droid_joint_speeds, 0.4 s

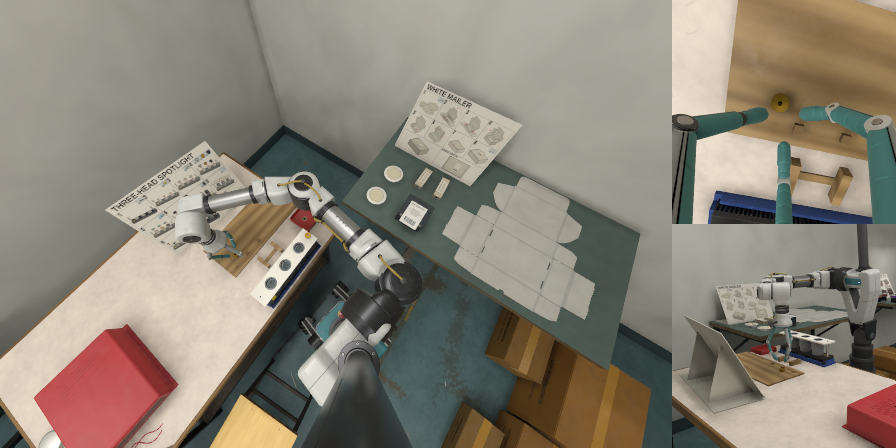R joints 96 7 -90 68 -92 90 -23, 594 102 67, -1 -1 -100, -12 -99 1, 40, tips 0 -26 199, 23 13 199, -23 13 199. Torso joints 250. Base. Camera 133 -42 987, 25 -25 -93, -70 -71 0

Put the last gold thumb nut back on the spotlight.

[-0.03, -0.03, -0.01, -0.07, 0.00, -0.02, -0.22, 0.77, 0.000, 0.000, 0.000, 0.000, 0.000, 0.000, 0.000, 0.000, 0.000, 0.000, 0.000, 0.000, 0.000]
